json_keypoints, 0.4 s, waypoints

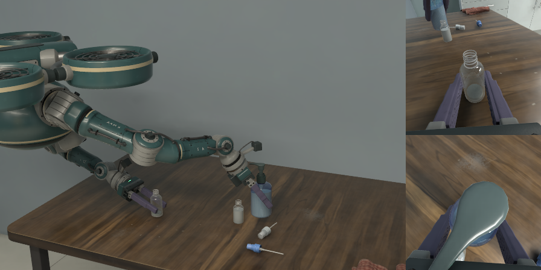R 477 -505 827, 52 -27 -81, -48 -88 -1, 59. L 275 -244 781, 24 -91 -34, -97 -26 0, 34. Camera -661 -1535 1539, 62 72 -31, 75 -66 -2
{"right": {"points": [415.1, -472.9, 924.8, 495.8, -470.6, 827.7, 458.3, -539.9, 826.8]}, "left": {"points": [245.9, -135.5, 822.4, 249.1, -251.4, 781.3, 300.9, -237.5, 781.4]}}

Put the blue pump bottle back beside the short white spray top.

{"right": {"points": [409.2, -482.5, 920.7, 486.4, -487.9, 822.2, 448.8, -549.5, 822.5]}, "left": {"points": [245.9, -135.9, 821.9, 251.2, -251.1, 780.5, 298.8, -238.4, 780.6]}}
